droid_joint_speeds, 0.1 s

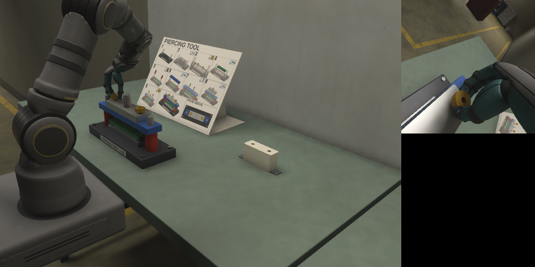R joints 5 23 44 98 23 52 -80, 374 308 148, 0 -1 -100, -21 98 -1, 23, tips 11 19 105, 20 55 106, 5 55 105. Torso joints 545. Base. Camera -134 -708 500, 60 70 -40, 77 -64 2

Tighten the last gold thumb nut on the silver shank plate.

[-0.49, -0.63, -0.34, 0.58, -0.38, -1.01, 2.10, 0.90, 0.000, 0.000, 0.000, 0.000, 0.000, 0.000, 0.000, 0.000, 0.000, 0.000, 0.000, 0.000, 0.00]
